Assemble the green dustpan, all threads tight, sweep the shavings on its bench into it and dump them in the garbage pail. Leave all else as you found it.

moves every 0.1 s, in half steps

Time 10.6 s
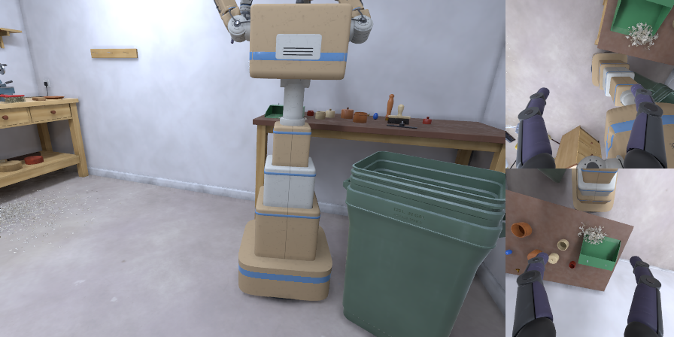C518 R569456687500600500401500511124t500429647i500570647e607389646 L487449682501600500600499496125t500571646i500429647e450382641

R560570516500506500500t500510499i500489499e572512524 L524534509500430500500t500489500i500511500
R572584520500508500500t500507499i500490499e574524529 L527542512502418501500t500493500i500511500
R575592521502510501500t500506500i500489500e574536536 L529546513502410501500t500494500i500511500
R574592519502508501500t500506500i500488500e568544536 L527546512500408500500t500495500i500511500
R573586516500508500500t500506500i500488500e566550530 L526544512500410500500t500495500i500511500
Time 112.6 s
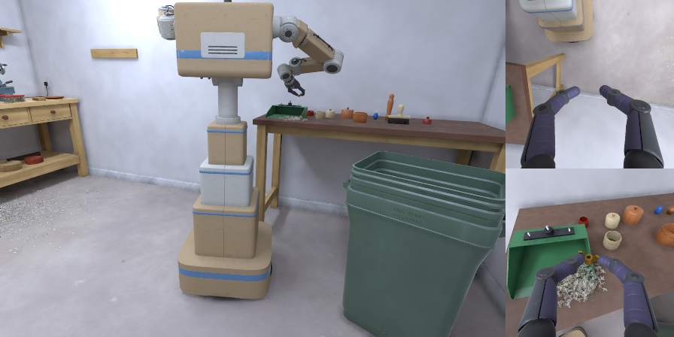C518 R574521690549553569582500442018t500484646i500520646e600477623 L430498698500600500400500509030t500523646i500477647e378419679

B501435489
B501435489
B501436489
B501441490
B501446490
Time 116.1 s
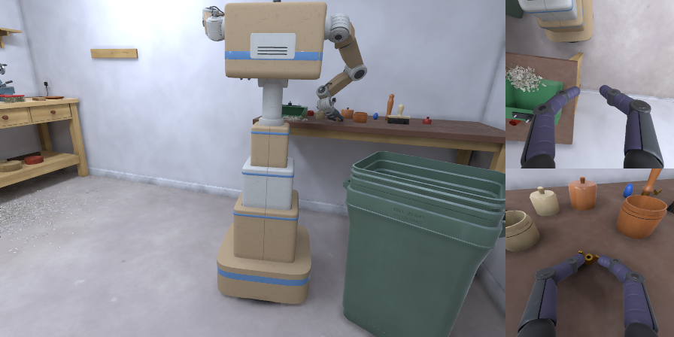C518 R631557680555545570578502437018t500485646i500520646e634484636 L487498695500600500401500515030t500523646i500477647e438419680

hold
hold
hold
hold
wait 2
Rt500504499i500495499
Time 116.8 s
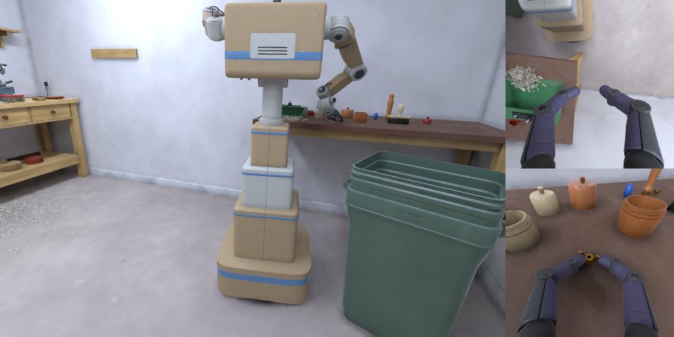C518 R631557680555545570578502437019t500485646i500521647e634484636 L487498695500600500401500515030t500523646i500477647e438419680

Rt500499500i500499500
Rt500498500i500502500
R499496497t500496500i500504500
Rt500491500i500507500
Ri500503500
hold
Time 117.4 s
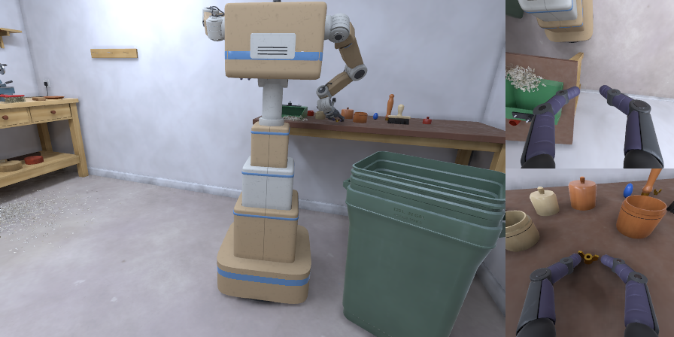C518 R631557680555545570578502437033t500476646i500526647e634484636 L487498695500600500401500515030t500523646i500477647e438419680

hold
hold
hold
R499488497497500503500
R501476498488502509500
R502466501482502515500
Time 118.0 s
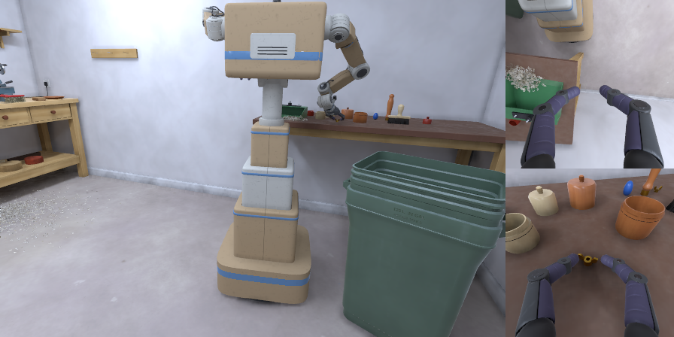C518 R631555680554551567577501437034t500475646i500525647e638483635 L487498695500600500401500515030t500523646i500477647e438419680

R502460501477502523500e556444482
R501462503474504531500e554438481
R500470506472506535500
R502476507472508535500
R502478507472512535500
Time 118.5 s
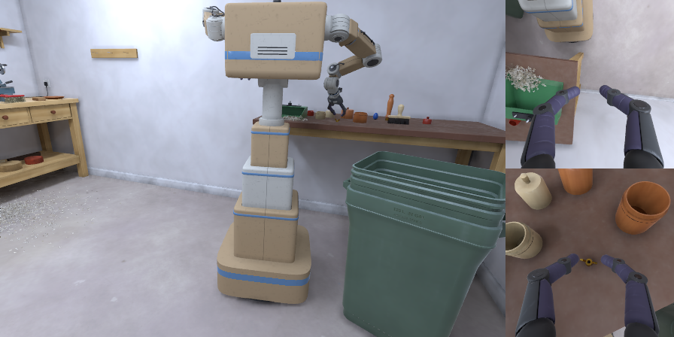C518 R632548681538579548573506431034t500475646i500525647e650467631 L488498695500600500401500515030t500523646i500477647e438419680

R500482504476518536500
R502484505480530537500
R503484503486542539500
R501488503490552539500
R500490500492560533500e498482512
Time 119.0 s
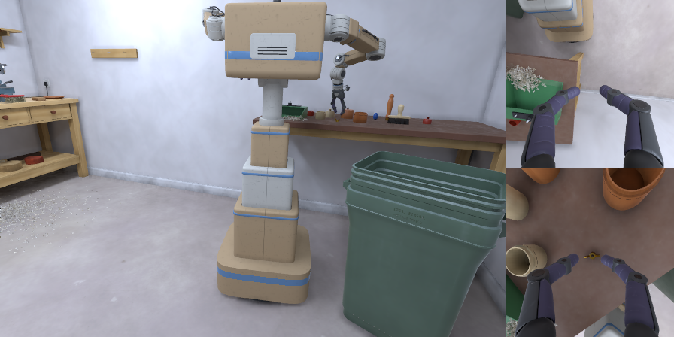C518 R632545682520595525539516409034t500475646i500525647e654460629 L488498695500600500401500515030t500523646i500477647e438419680

R500490500493566531500e496474518
R500490500492570529500e492474521
R500492500491572524500e490480522
R498492499490572522500e487482525
R498490499489572519500e488486521
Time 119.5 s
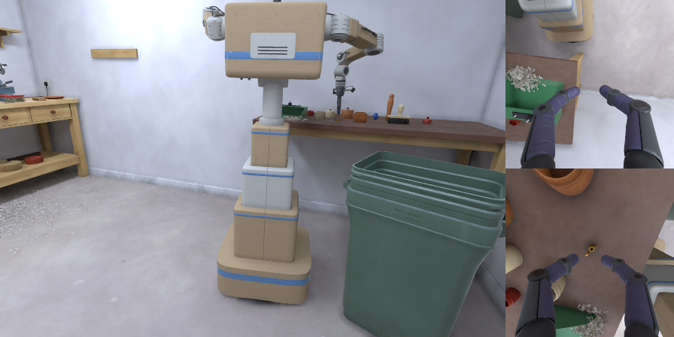C518 R632544682506600507470509405034t500475646i500525647e652454634 L488498695500600500401500515030t500523646i500477647e438419680

R500490500490564516500e489490519
R499494497492548510500e489492517
R499494497494530504500
R499496497497516503500
R498496499499508502500
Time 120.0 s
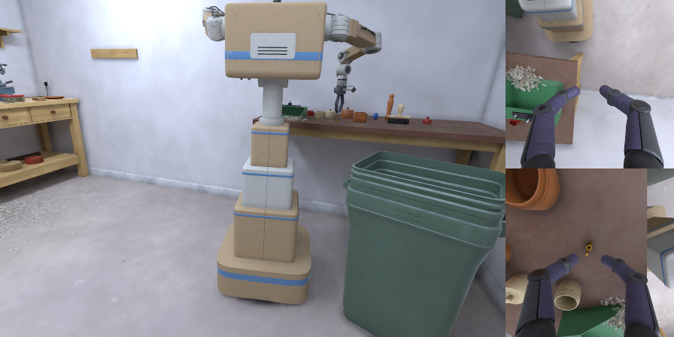C518 R632543682500600500440500420034t500475646i500525647e651452636 L488498695500600500401500515030t500523646i500477647e438419680

hold
hold
R498516499500524500500
R496536499498546499500
R496544499498542499500
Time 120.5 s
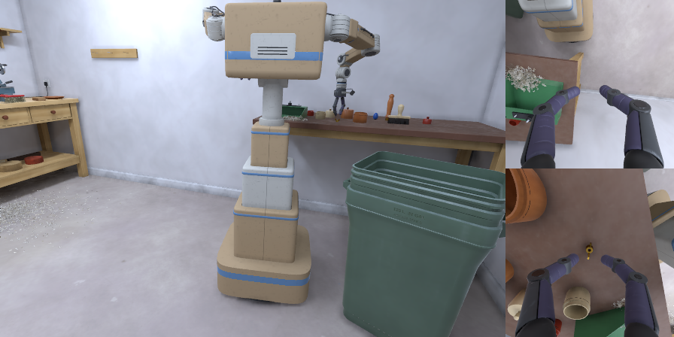C518 R632549682500600499424499435034t500475646i500525647e649455637 L488498695500600500401500515030t500523646i500477647e438419680

R498544499500530500500
R496534499503516499500
R497524497
R499514497
R499506497500500500500
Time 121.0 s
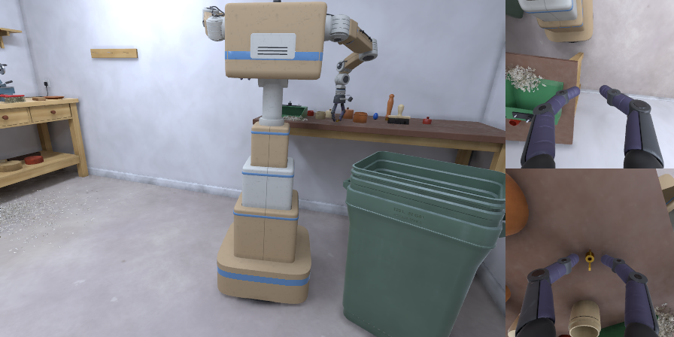C518 R632557682500600500417500444034t500475646i500525647e647460638 L488498695500600500401500515030t500523646i500477647e438419680

R497502497
hold
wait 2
Rt500505500i500494500
hold
Rt500505500i500494500
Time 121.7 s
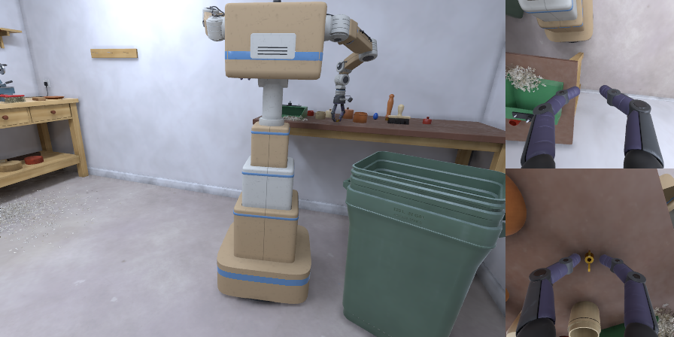C518 R632557682500600500417500444027t500478646i500522647e647461638 L488498695500600500401500515030t500523646i500477647e438419680

Rt500505500i500494499
Rt500505500i500494500
Rt500505500i500494500
Rt500505500i500495500
Rt500505500i500494500
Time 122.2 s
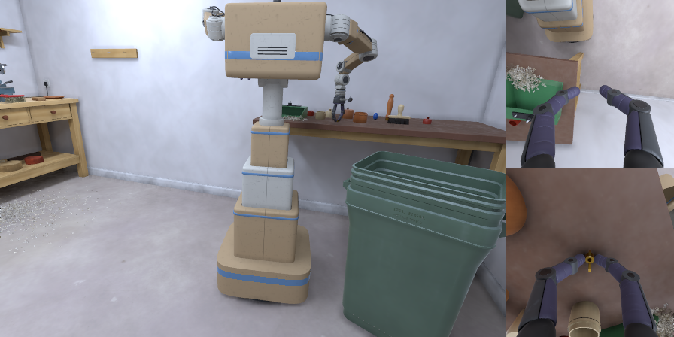C518 R632557682500600500417500444012t500485646i500514647e647461638 L488498695500600500401500515030t500523646i500477647e438419680

R498498499t500501500i500498499
Rt500504498i500492496
R499498497t500508496i500486493
Rt500511495i500483493
Ri500485494
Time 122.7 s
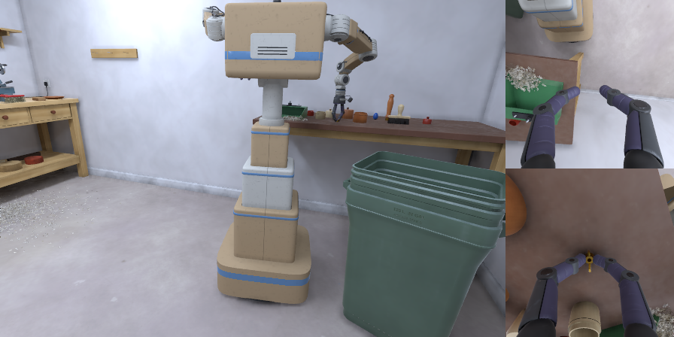C518 R632557682500600500417500444009t500487646i500512646e647461638 L488498695500600500401500515030t500523646i500477647e438419680

Ri500485494
hold
hold
R498442499
R498392499e518436498
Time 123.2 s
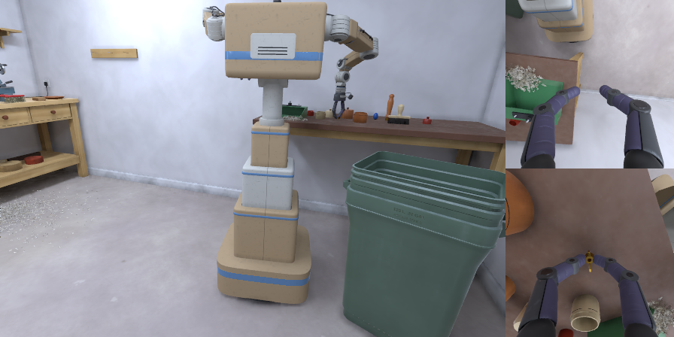C518 R632549683500600500417500444009t500487646i500512646e648459638 L488498695500600500401500515030t500523646i500477647e438419680

R499398497e513432500
R498434495e502452505
R496458499e497466509
R499476497e497480509
R499486497
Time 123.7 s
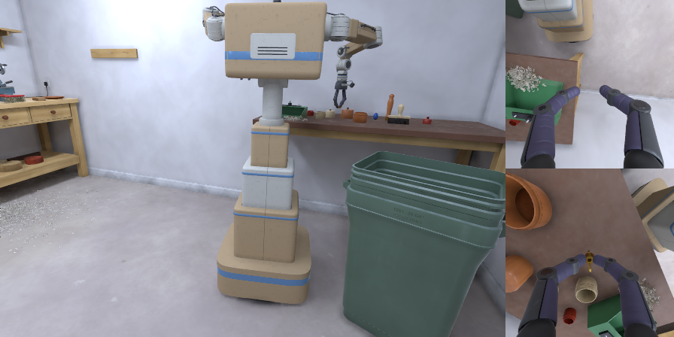C518 R632536682500600500417500444009t500487646i500512646e651446637 L488499695500600500401500515030t500523646i500477647e438420680

hold
hold
hold
B501498503
B503494512
B506487525
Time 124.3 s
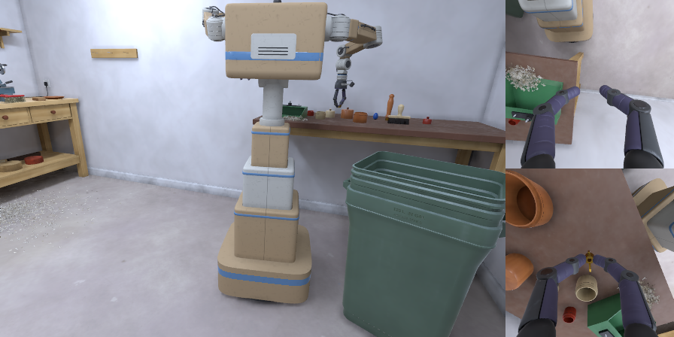C518 R632535684500600500418500442009t500487646i500512646e651445639 L487498695500600500401500514030t500523646i500477647e438420679

B510480539
B513475550
B516470559
R499498497 B518466568
B520463574
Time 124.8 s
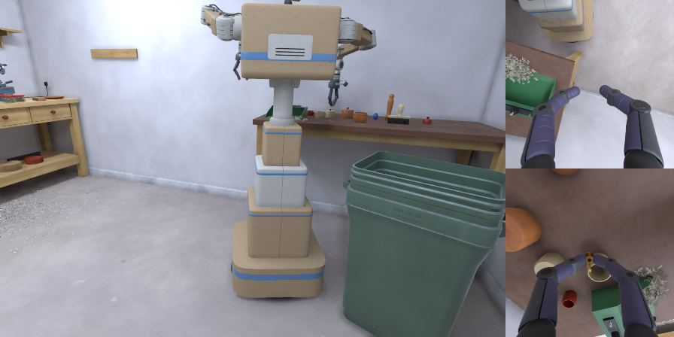C518 R628536710500600500431500428009t500487646i500512646e655446670 L484498692500600500400500494030t500523646i500477647e439420667

B520462576
B520463574
B519465571
B518467566
B516471558
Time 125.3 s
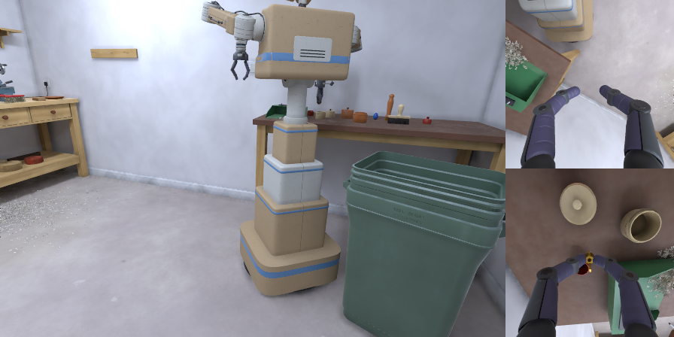C518 R614536743500600500454500411008t500487646i500512646e651446712 L480498687500600500406500467030t500523646i500477647e443420650

B513475548
B509481537
B506487525
B503494512
hold
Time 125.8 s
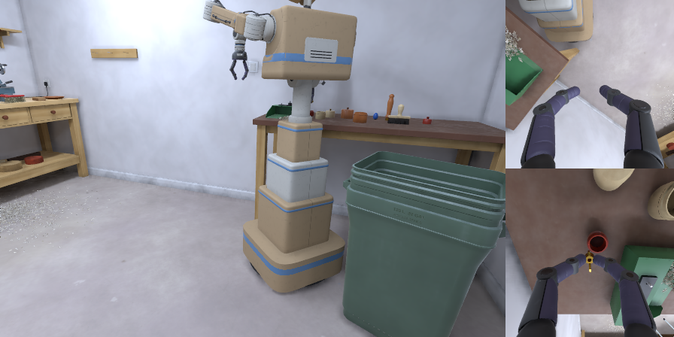C518 R605536757500600500465500406008t500487646i500512646e646445731 L479498684500600500410500456030t500523646i500477647e447420643

hold
hold
hold
R487496495500476500500e481488506 L523514508501514496500e509498510
R469492491500450500500e469480510 L547530517505530491500e519494518
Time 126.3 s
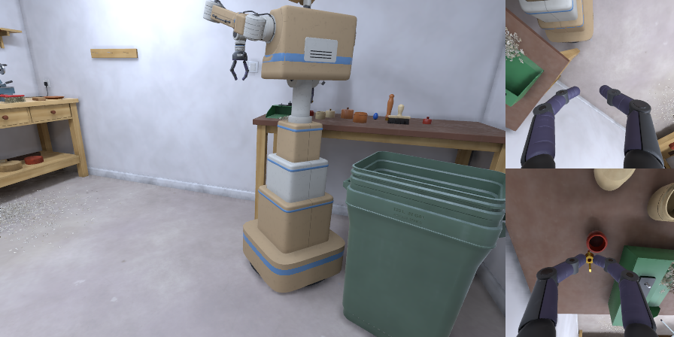C518 R603536756500600500472500404008t500487646i500512646e645444731 L481500685501600501409501460030t500523646i500477647e448419644

R455488488500430500500e460482511 L563544525509544488500e525502526
R446488484500416500500 L576552530512554485500
R442488483500408500500 L586558534514558484500
R442488483500410500500 L588558534516558485500
R442488483499410502500 L586558534520556486500
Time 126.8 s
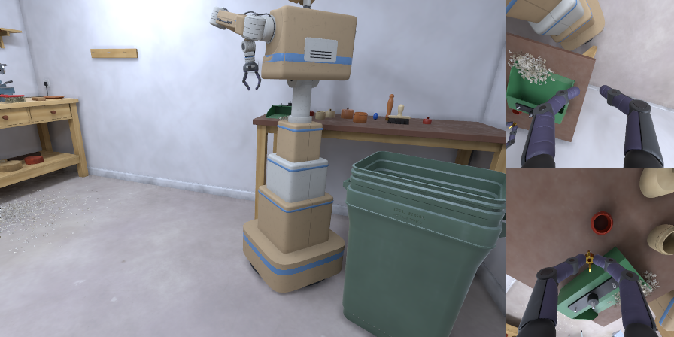C518 R589534753501600500546500411008t500487646i500512646e633440733 L502514695515599507401514507030t500523646i500477647e455426654

R442488485501406503500 L588560534522556487500
R443488486502408501500 L588558534524556487500
R444488484500408500500 L588558534526556488500
R444488484500408500500 L585558536528556489500
R442488483502410501500 L585558536529554490500
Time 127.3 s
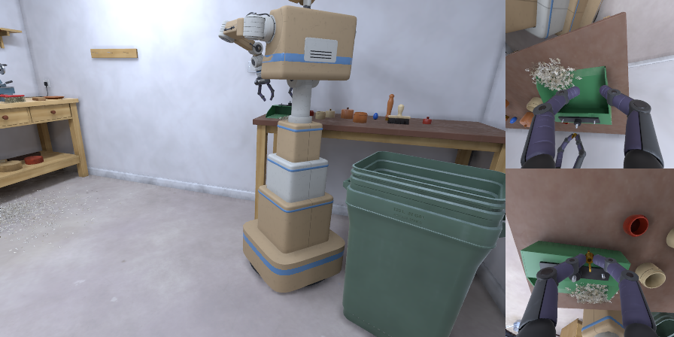C518 R574531749500600500598500479008t500487646i500512646e619437733 L526531705531594515421517559030t500523646i500477647e466441663

R442488483502408501500 L588558534531554490500
R444488484500408500500 L582558532531550492500
R444486484500408500500 L554550520525540494500
R444490484500408500500 L526540510520528497500
R448496485502408501500 L508528501514516497500
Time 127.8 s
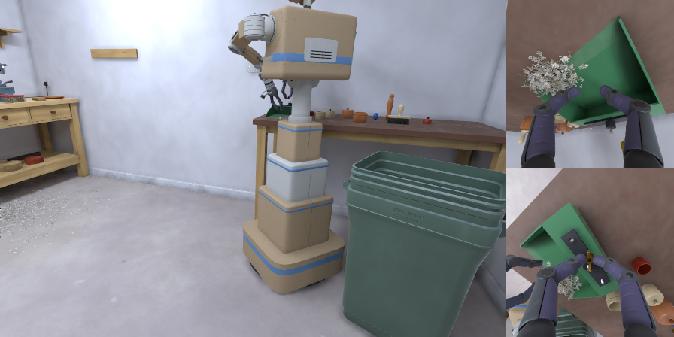C518 R559529745500600500579500562008t500487646i500512646e604432730 L543546713543588521453502588030t500523646i500477647e477454667

R457504489502412501500 L501516498507508498500
R476512491500430500500 L499506497
R493516495500454500500
R501512498501472503500
R501506496501484503500
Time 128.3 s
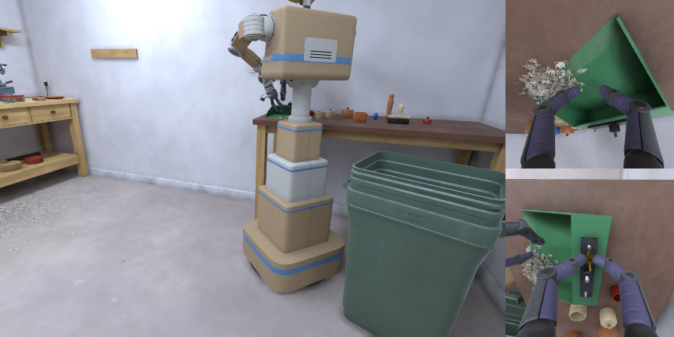C518 R552532744499600500534500594008t500487646i500512646e597432727 L543548713545587522456500590030t500523646i500477647e477456667

R501502496
hold
hold
L497508497501502498500
L496520499501504498500
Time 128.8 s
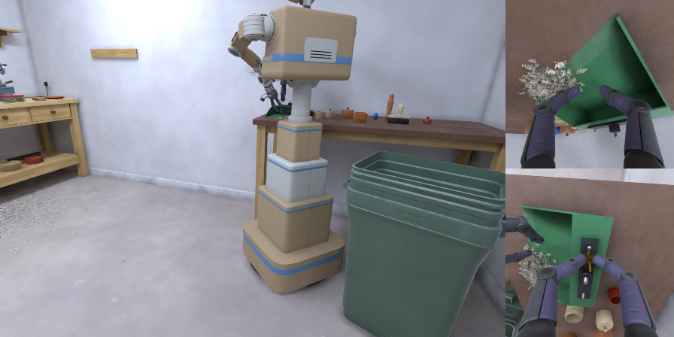C518 R552533744499600501531500595008t500487646i500512646e597433727 L543549713545587522456500590030t500523646i500477647e477457666

L494530498500506500500
R501496498501500498500 L495536496502506501500
L497530497
L499522497
hold
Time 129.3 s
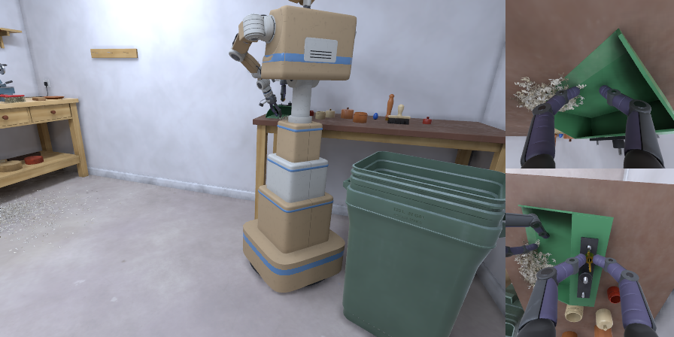C518 R552533744500600501531499595008t500487646i500512646e597432727 L542556714546586521460500592030t500523645i500477646e479463666

L499510497t500501501
hold
R501498498
Li500501501
hold
Lt500502501
hold
Li500502502
Lt500503502
hold
L499512497499500502500
Lt500503501
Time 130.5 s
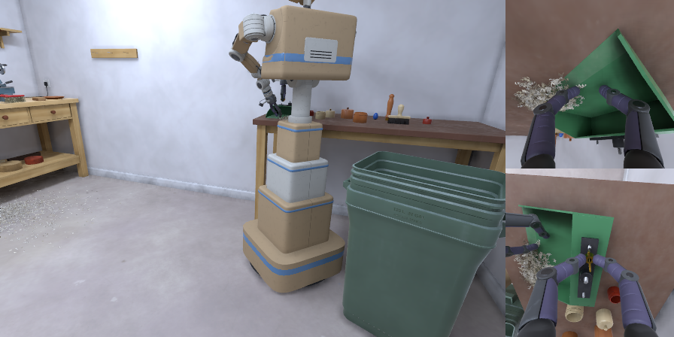C518 R552533744500600501531499595008t500487646i500512646e597433727 L542556714547586520460500592029t500523646i500477647e479463666

hold
hold
hold
hold
Lt500504501
Li500501500
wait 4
Lt500505501
Li500502501
hold
Rt500511495i500486494
hold
hold
hold
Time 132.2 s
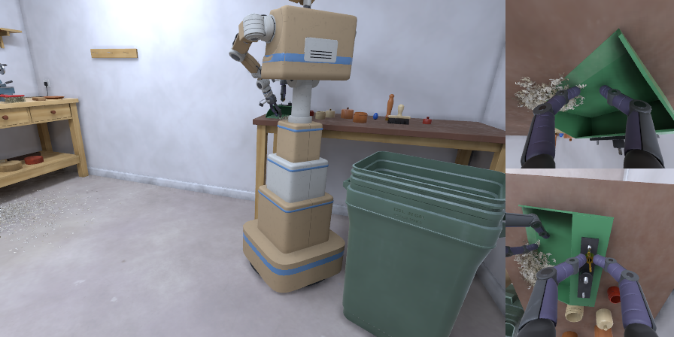C518 R552533744500600501531499595008t500487645i500512646e597433727 L542556713547586521460500592029t500523646i500477647e479463666

Li500501501
hold
hold
hold
hold
Lt500505502
hold
hold
hold
hold
hold
Li500500501
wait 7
Lt500506502
R501500498
R494506500
R489510500
R491506501
R496502500
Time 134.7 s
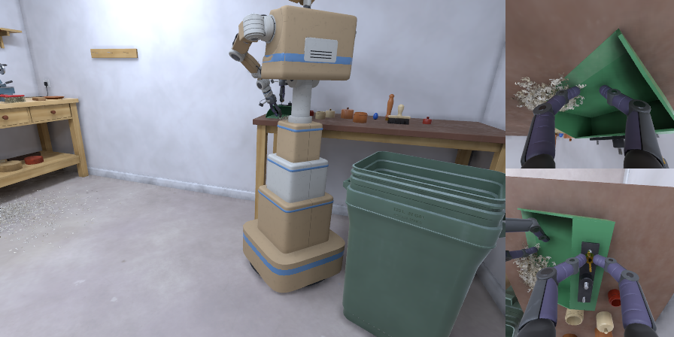C518 R551535744500600501531499595008t500487645i500512646e594434726 L542556713547586521460500592029t500523646i500477647e479463666

R500500500
R503502499
R503506499
R501510498
R501510498
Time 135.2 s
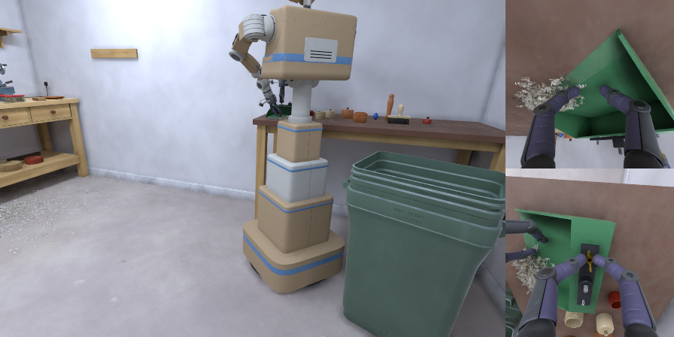C518 R550536744500600501531499595008t500487645i500512646e594436726 L542556713547586521460500592029t500523646i500477647e479463666

R501508498
R501504498
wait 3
Lt500507501
hold
hold
R503500499500548500500
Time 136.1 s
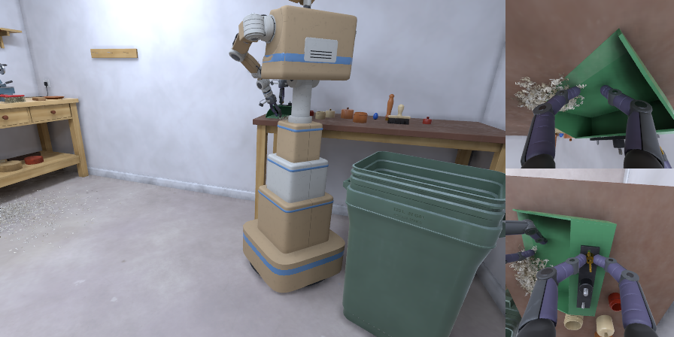C518 R550538744500600501535499594008t500487645i500512646e593437726 L542556713547586520460500592031t500525646i500477646e479463666

R501500498500596500500 Lt500505502i500499501
R501500496500616500500 Lt500504502
R501502498500616500500
R501500498499616502500
R501500496499618502500 Lt500504501
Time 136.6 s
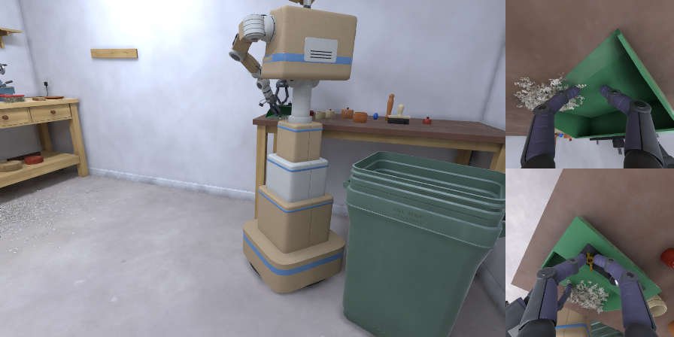C518 R550538745500600501599500516008t500488645i500513646e595443727 L542556714547586521460500592031t500524646i500477646e479463666

R501502496498618499500
R501500498498618499500e492518499
R501500498500616500500e494508500
R501500496500618500500e496502499 Li500500501
R501500496500618500500e496500499 Lt500503501
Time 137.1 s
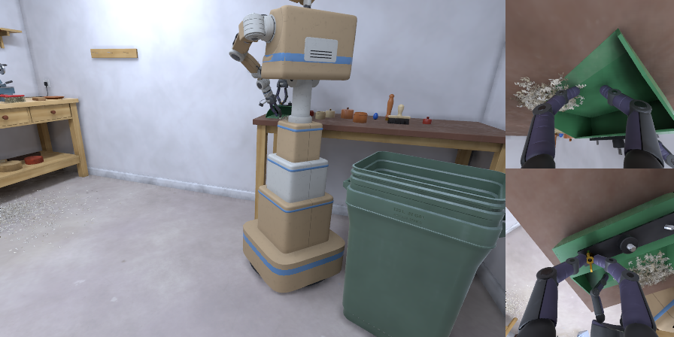C518 R550538745500600500559500419008t500488645i500513646e596446728 L542556714547586521460500592031t500524646i500477646e479463666

R501502498498616499500
R501500498498616499500e494508498
R501500498500616500500e498502499
R501500498500618500500e500502500
R501500498500618500500e500506500
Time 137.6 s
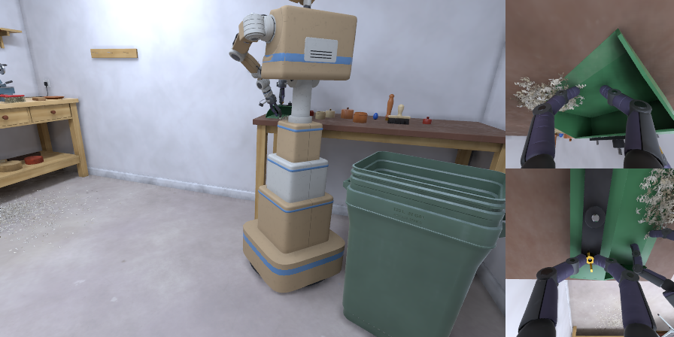C518 R550538745500600499456499410008t500488645i500513646e596447728 L542556714547586521460500592031t500524646i500477646e479463666

R501502498500618500500e501500498 Lt500503502
R501500498500616500500e500502500
R501500498500618500500e500506500 Lt500502502
R501502498500616500500e500506500 Lt500503501i500501501
R501500498500618500500e501498498
